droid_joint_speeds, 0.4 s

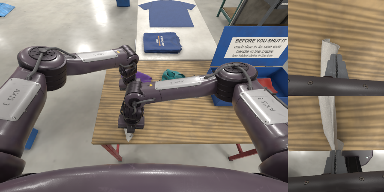R joints 75 8 -105 95 -66 -16 -6, 355 70 108, 0 15 -99, 1 -99 -15, 2. L joints 83 9 -114 58 -65 7 -37, 563 71 107, -1 0 -100, 1 -100 0, 2. Torso joints 910. Base. Head 0 56. Camera 130 0 748, 55 0 -83, 0 -100 0

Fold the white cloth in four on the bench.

[-0.16, 0.41, -0.03, 0.18, 0.33, -0.10, -0.36, 0.98, -0.12, -0.26, -0.04, -0.31, 0.05, 0.04, -0.01, 0.98, 0.002, 0.000, 0.000, 0.000, 0.00, 0.00]
